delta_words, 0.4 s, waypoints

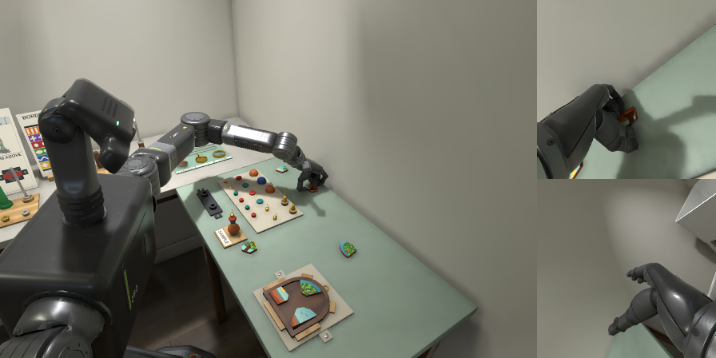R 114 419 123, 51 -9 85, 86 0 -52, 96, tips 15 -12 123, 21 106 124, 4 106 125, -13 107 122, -28 104 102. L 143 676 928, 0 100 0, -89 0 -46, 28, tips 16 -17 106, 16 -77 108, 6 -44 74, -10 -40 66, -21 -39 59. Base. Camera 678, -1 56 83, 100 2 0

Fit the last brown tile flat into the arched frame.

R near 1 tipaway 0 L down 4 ccw 1 close 5t501495500i501505500m500500500r500500500l500500500 B500500500
